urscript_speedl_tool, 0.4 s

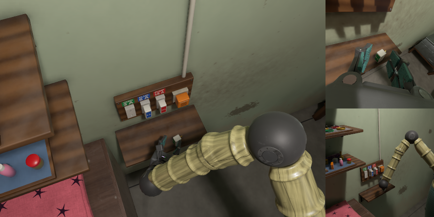R 31 1063 356, 30 56 77, 93 0 -36, 50. Base. Camera 1177, 0 90 44, 100 0 0

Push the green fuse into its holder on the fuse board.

speedl(in_tool([-0.021, -0.005, -0.011, -0.42, 0.00, 0.28]), a=5)
rq_move(140)
set_base([0.000, 0.000, 0.000])
